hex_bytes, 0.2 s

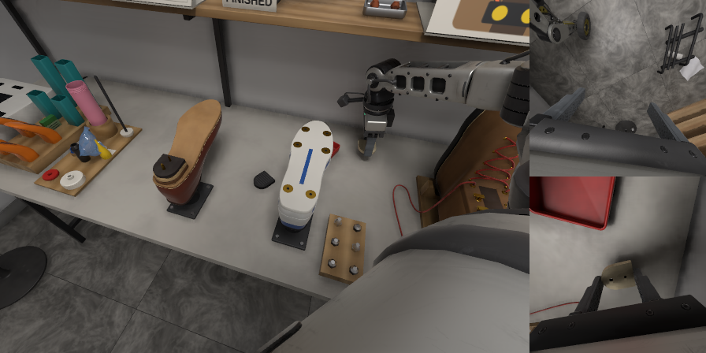R 303 481 518, 14 99 -4, 25 0 97, 53. L -542 387 -222, 0 100 0, -85 0 -52, 110. Base. Head -32 50. Camera 1304, 0 77 64, 100 0 0

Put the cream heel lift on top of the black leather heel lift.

80C7457FC82180F8C39AB800800800800800800000800800800800800
